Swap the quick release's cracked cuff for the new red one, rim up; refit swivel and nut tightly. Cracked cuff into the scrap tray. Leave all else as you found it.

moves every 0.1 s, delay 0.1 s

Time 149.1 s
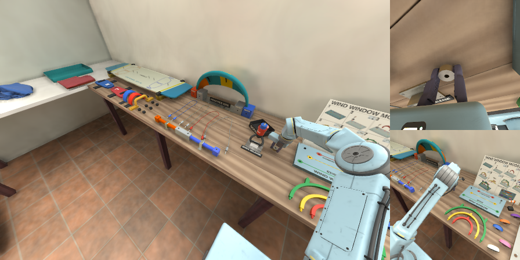C544 R623660368500600500559500420028e613576293

R500485500
R500471500
R500459500500501500500
R499451500
R498447500500501500500
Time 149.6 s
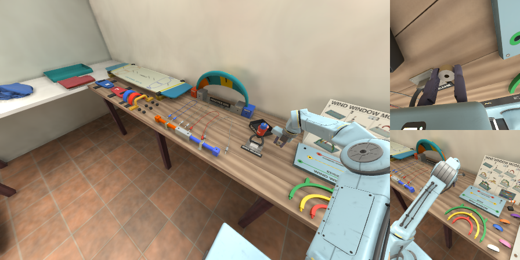C544 R623645368500600500559500419028e611570291

R495447501500502500500
R490448502
R483450504500501500500
R476456505500502500500
R465466506
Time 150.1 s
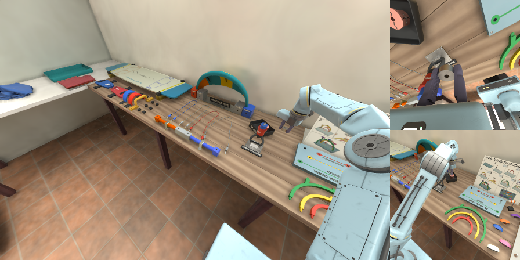C544 R617617369500600500557500418028e602559289

R456476508499502500500e480491504
R454485508
R458491508500501500500
R469495506
R481500503
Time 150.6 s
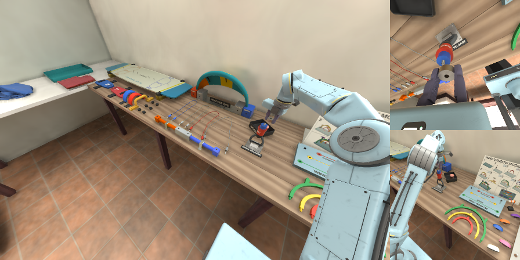C544 R594606373500600500555500416028e591554291

R492501501
hold
hold
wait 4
R503504502
R505508503
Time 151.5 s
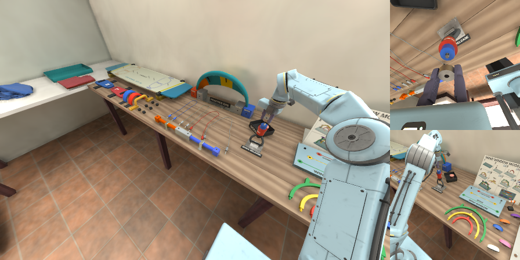C544 R591607374500600500554500416028e589554292

R506511504500501500500
R505511503
R503510502
R501507500
R500505500
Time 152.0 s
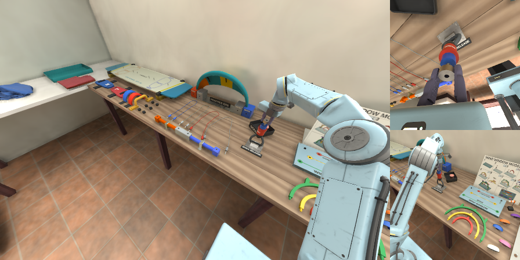C544 R593612375500600500554500416028e590556294

R500505500
hold
R500503500
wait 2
R499503499500511500500
R498503499500524500500
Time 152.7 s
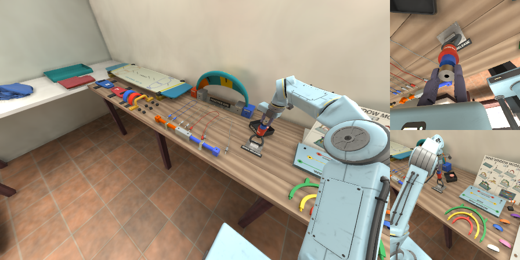C544 R593613375500600500552500414028e591557294

R496503499500536500500e488494500
R495503499500545500500
R494503500499549500500
R494503500499550500500
R495503502499551500500
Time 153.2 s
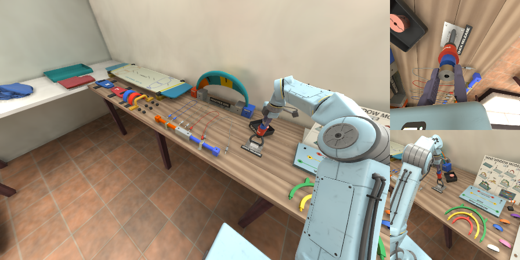C544 R591613375500600500488500401028e586554294

R495503502499552500500
R496503503499552500500
R496503504499553500500
R497503505499553500500
R498503505499554500500
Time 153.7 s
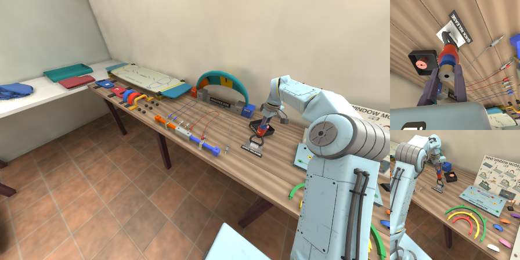C544 R588613377500600501411500454028e579553295

R499503505499555500500
R501503505499555500500
R502503505499555500500
R503503504499555501500
R504503504499555501500
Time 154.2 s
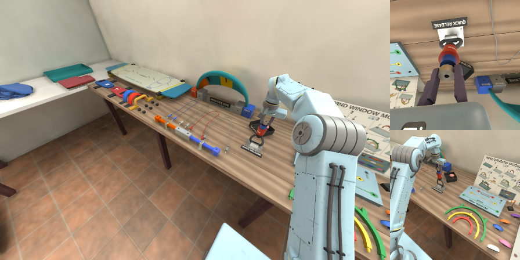C544 R588613380500600501419500559028e573556299

R505503503499556500500
R505503502499555500500
R506502500499555501500
R506502499499555501500
R505502498499554500500
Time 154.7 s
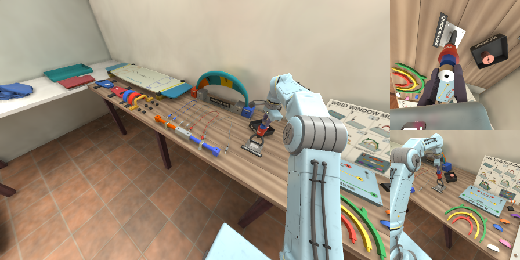C544 R592613382500600501509499600028e570558302

R505502497499555500500
R504502496499555501500e496499500
R503502495499555500500
R502502494499555500500
R501502494499555501500
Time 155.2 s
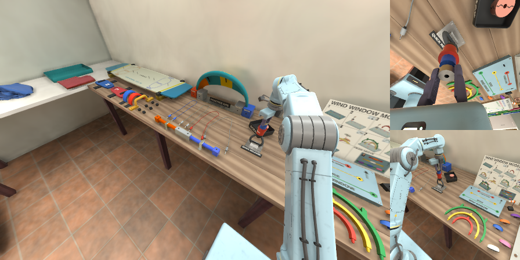C544 R594613380500600500590499543028e566558303

R500502493499554501500
R499502494499549500500
R499502495499539500500
R499502497500524500500
R499502499500511500500
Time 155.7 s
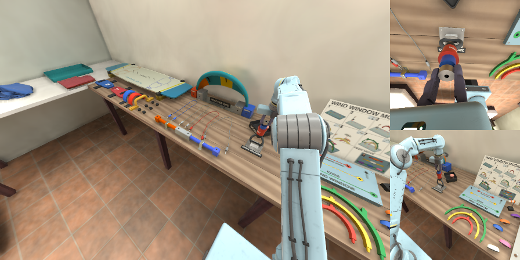C544 R594613377500600500591500459028e560557303

hold
R500502500
hold
R500502500499499500510
hold
hold
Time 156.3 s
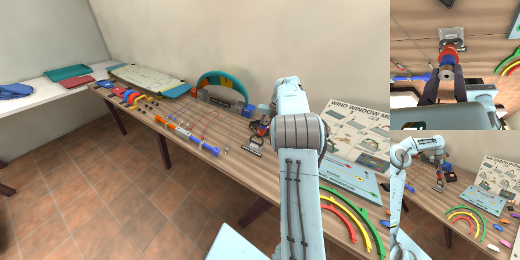C544 R594613377500600500589500454028e559557303

hold
R500500500
R501500499
R502500499500495500500
R503499501500484500500
R503499504501471501500
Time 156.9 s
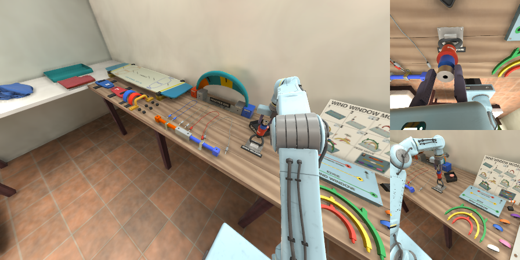C544 R595614376500600500592500460038e559557303

R502500507501457501500
R501500508500449500500
R499500509500446500500
R496501508500447500500
R495501507500446500500
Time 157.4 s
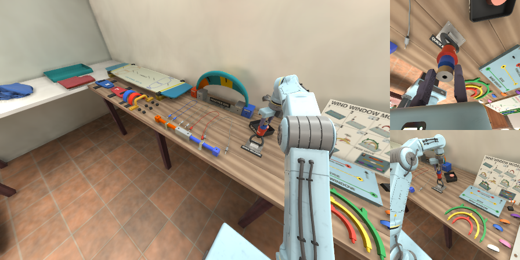C544 R595614380500600500594500535038e566559304

R494500506500446500500
R494499504500446501500
R492500503500446501500
R492500501501447500500
R491500500501446500500
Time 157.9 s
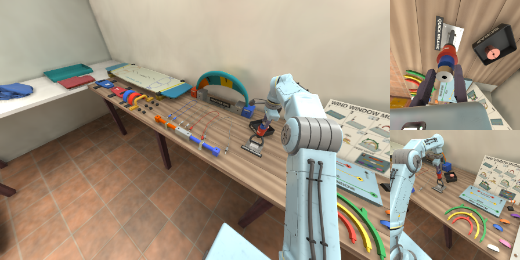C544 R591614383500600500509500600038e570560304

R491499498500445500500
R493501496500446500500
R493500494500447500500
R495499493500447500500
R496500493500446500500
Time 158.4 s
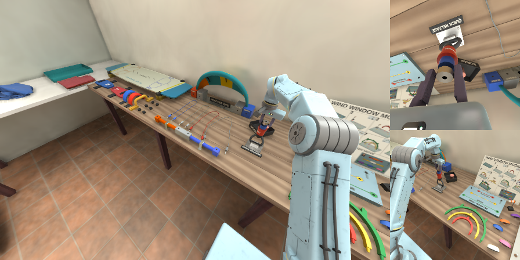C544 R587614381500600500419500559038e572557301

R498500492500446500500
R499500492500446501500
R501500492500446501500
R503500492500446500500
R504500493500447500500
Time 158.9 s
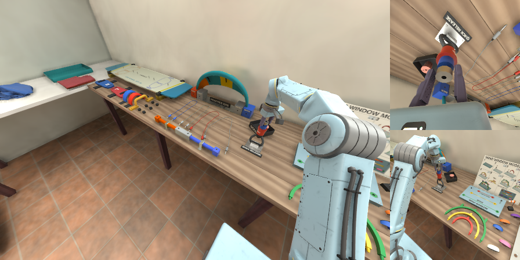C544 R587614376500600500408499461038e577553296

R505500494500448500500
R507500495501449501500
R507499496501450501500
R508500498500451500500
R507500500500451500500e514506499
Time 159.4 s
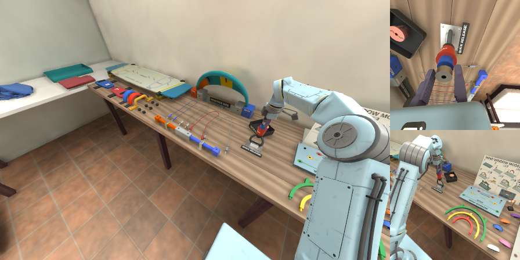C544 R590614374500600500481500402038e584552293

R508500501500451500500e517508500
R507500503500459500500e516510501
R503500504500469500500e510509503
R501501503500482501500
hold
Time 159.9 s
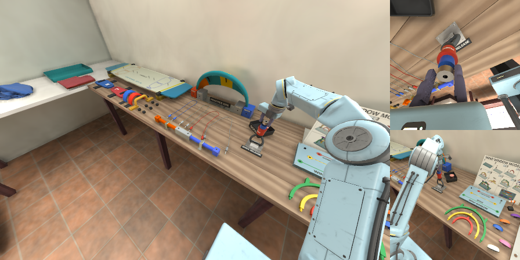C544 R593614375500600500552500415038e591556293

hold
R500500501500501500462
R499500501
R499500501
R499500500500502500500
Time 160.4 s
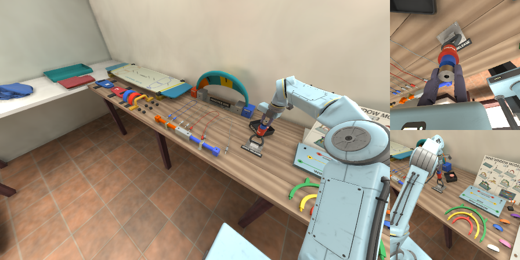C544 R593614375500600500554500416028e591557293

R499500499500511500500
R497500499500523500500
R496500498500536499500e487492500
R495500499500546499500e484491500
R494500499500550500500
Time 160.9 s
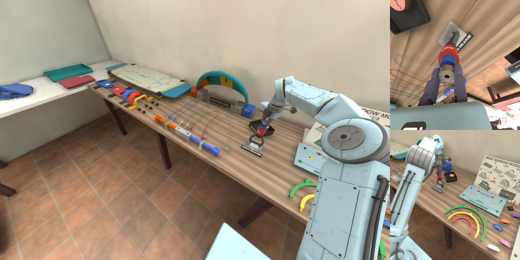C544 R592614375500600500514500401027e588555293

R494500500500550500500
R494500501499551500500
R495500502499552500500
R495500503499553500500
R496500504499552500500
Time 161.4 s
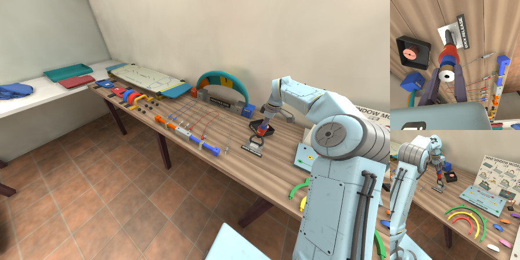C544 R589614376500600500433500425027e582553294

R497500504499552500500
R498500505499553500500
R500500505499553500500
R501500505499554500500
R502500505499555500500
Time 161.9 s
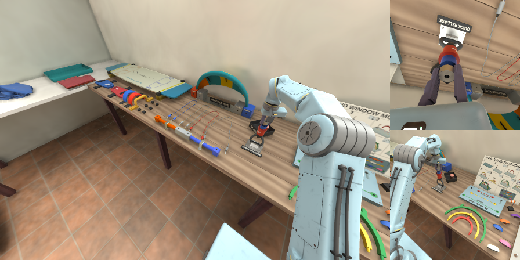C544 R588614379500600500403500526027e576555298

R503500504499555500500
R504500503499555499500
R505500502499556499500
R505500501499556500500
R505500500499555500500
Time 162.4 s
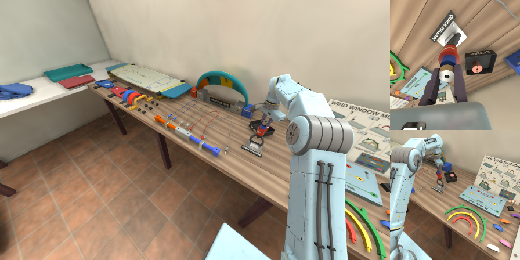C544 R590614381500600500474500597027e571558301

R505500498499554500500
R505500497499555500500
R505500496499555500500
R504500495499555500500e495499500
R503500494499555500500
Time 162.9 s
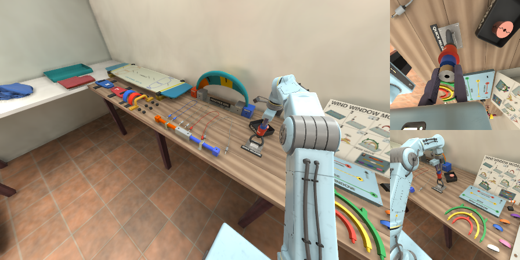C544 R593614381500600501570499571027e567558303

R502500494499555500500
R500500493499555500500
R499500493500555500500
R498500493500555500500
R497500494499555500500
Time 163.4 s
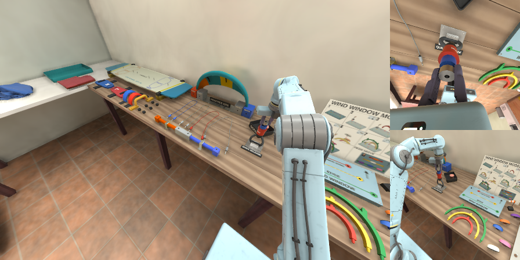C544 R594614378500600500599500485027e562557303

R496500494499550500500
R497500496500540500500e482504504
R498500497500527500500e481508507
R499499498500513500500
hold
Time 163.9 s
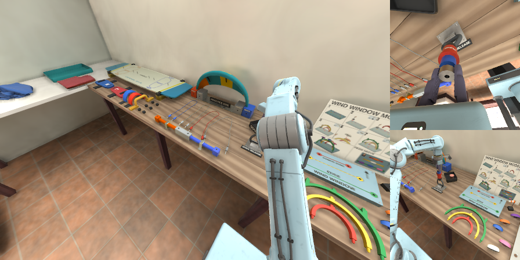C544 R593614375500600500555500416027e552559304

hold
R500499499500499500511
Re497502502
hold
hold
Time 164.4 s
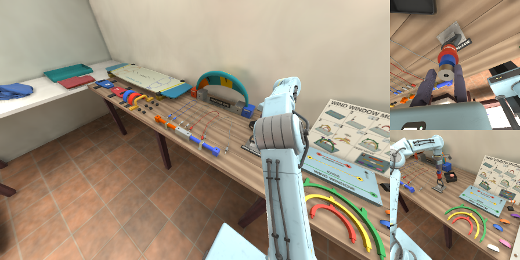C544 R592613375500600500554500416038e551559305

hold
R501500498e497502501
R502500498500497500500e496503502
R503500499500486500500e498504503
R504500502500473500500
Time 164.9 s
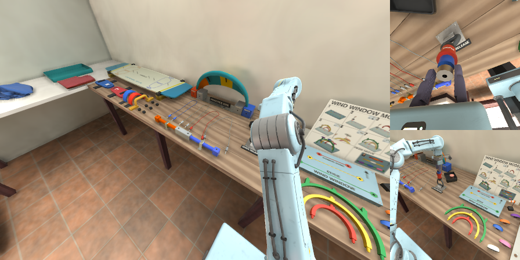C544 R593613375500600500558500419038e550560305

R504501505500460500500
R504500507500450500500
R503500508500445500500
R502500508500445501500
R501500508500445501500
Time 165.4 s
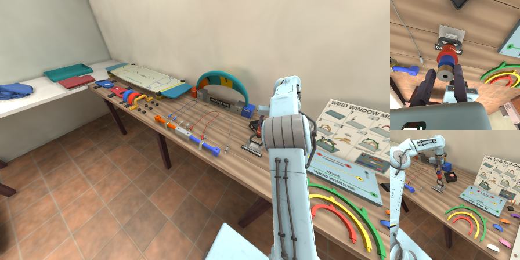C544 R595614378500600500600500491038e556560305

R499500508501445500500
R496500508501445500500
R494500507500445500500
R494500506500445500500
R492500504500445501500
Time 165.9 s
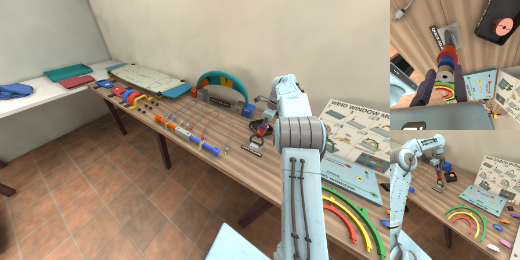C544 R594614382500600500566500575038e564561305

R492500502500445501500
R492500501500445500500
R491500499500446500500
R491500497500445500500
R493500495501445500500
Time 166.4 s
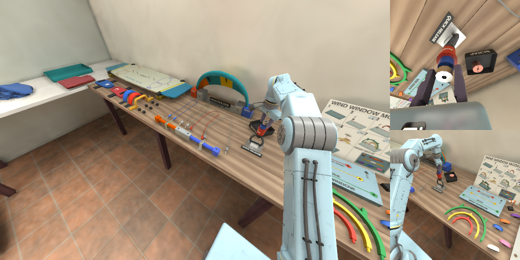C544 R589614382500600500458500591038e567560304

R494499493501445500500
R496500492500445500500
R497500492500445500500
R499500492500446501500
R500499491500446501500
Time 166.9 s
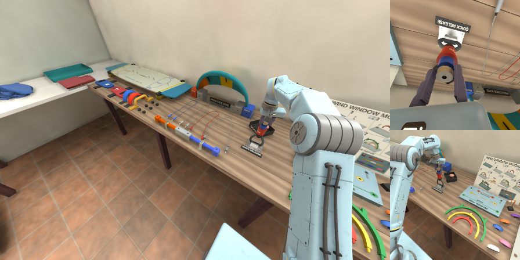C544 R586614379500600500400500509038e571554299

R502500492500446500500
R503500493500447500500
R505500494500448500500
R507500495501448500500
R507500496501449501500
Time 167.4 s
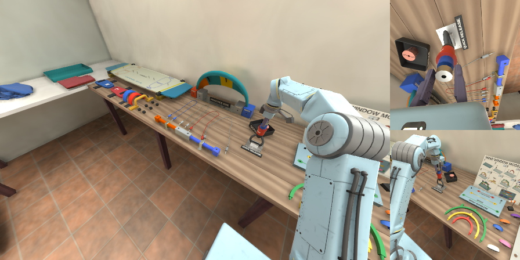C544 R588614375500600500440500420038e577551295

R508500497500450501500
R508500499500451500500
R508500500500450500500
R506500502500456500500
R505500504500466500500
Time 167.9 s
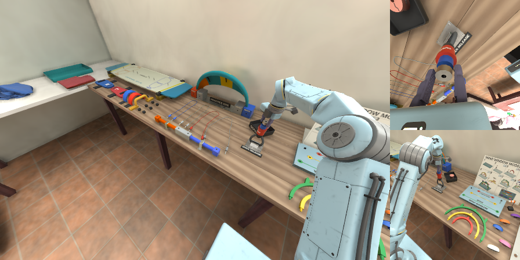C544 R592613374500600500522500402038e584552293

R502500504500478500500
hold
hold
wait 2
R499500500500500500462
R499500501
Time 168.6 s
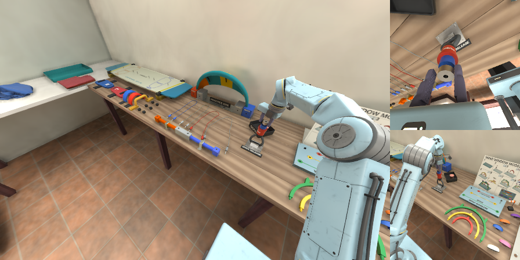C544 R594614375500600500554500416038e586554294

hold
R500501501500502500500
R499500500500511500500
R497500499500523500500
R495500498500535500500
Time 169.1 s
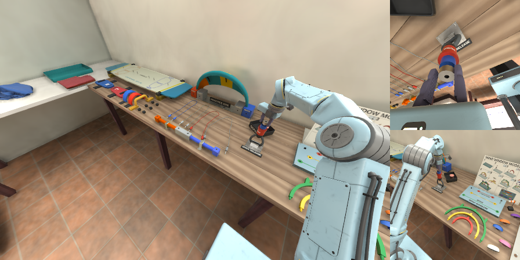C544 R593614375500600500551500414033e585554294

R494500499500544500500
R493500499500549500500
R493500500500551500500
R493500502500552500500
R494500503500552500500
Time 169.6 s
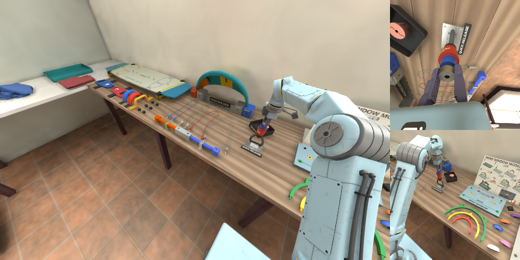C544 R590614375500600500468500405027e580552294

R495500504500552500500
R496500505499553499500
R497500505499554499500
R498500506500555500500
R499500506500555500500
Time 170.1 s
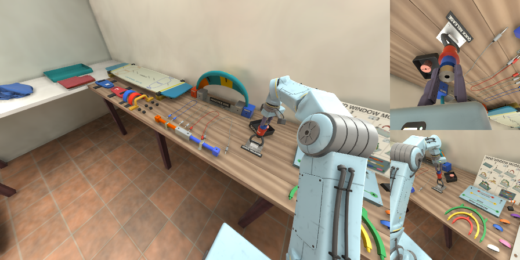C544 R588614377500600500403500476027e573553297

R501500506499554499500
R502500505499554500500
R503500505500554500500
R504500504499554499500
R505500503499553500500
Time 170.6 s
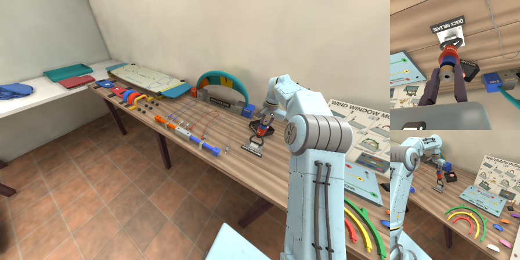C544 R589614381500600500430499571027e568556301

R506500501499555500500
R506500500499555499500
R506499499499554500500
R505499497499554500500
R505499496499554500500
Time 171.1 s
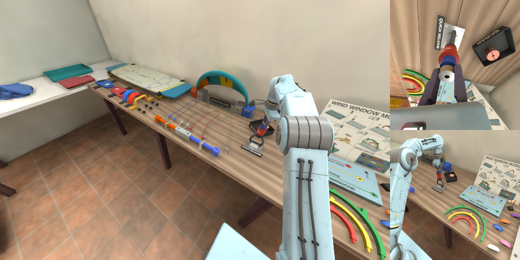C544 R592614382500600501524499597027e565559304

R504499495499554500500
R503499494499555500500
R502499493499554500500
R500499493499554500500
R499499492499554501500
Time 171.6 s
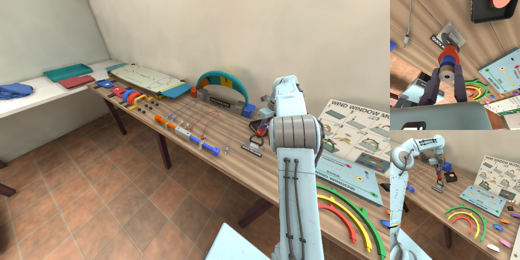C544 R594614379500600501596499529027e559560305

R498499493499547501500e490498499
R497499495499536500500e492498499
R497499496499522500500e495499500
R498499498e498500500
R498499499500501501500e499500500
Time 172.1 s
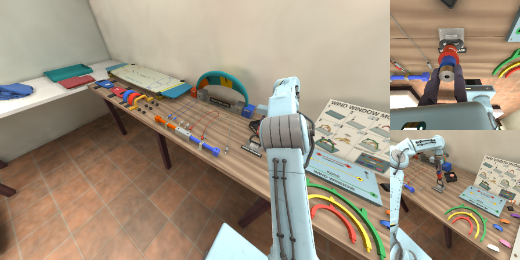C544 R594614377500600500590500457027e554560305

hold
hold
R498499499500499500511
hold
hold
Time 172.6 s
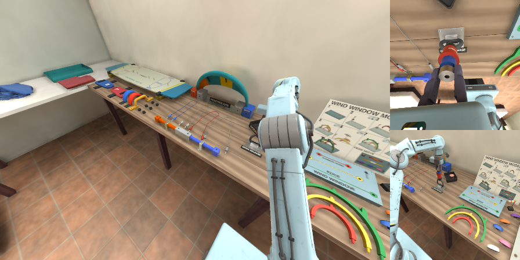C544 R594614377501600500588500453030e554560305

hold
hold
R500500499
R502500498
R503500499499492501500
R504500502499481501500
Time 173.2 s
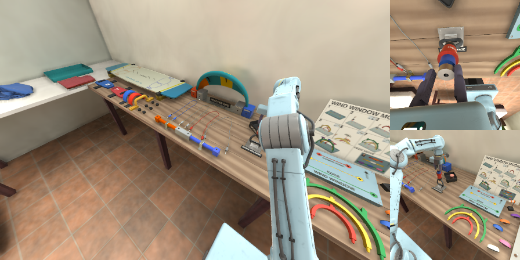C544 R594614376500600500589500455038e554559305

R503501505500468500500
R502500507501455500500
R500500508501448500500
R499500508500446500500
R496500508500446500500
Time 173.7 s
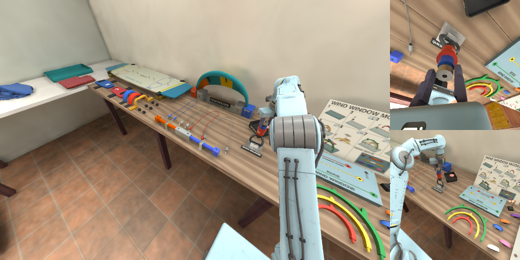C544 R595614379500600500596500529038e560560305

R495500507500446501500
R494500505500447501500
R493500504500446500500
R492500503500446500500
R491500501500446500500
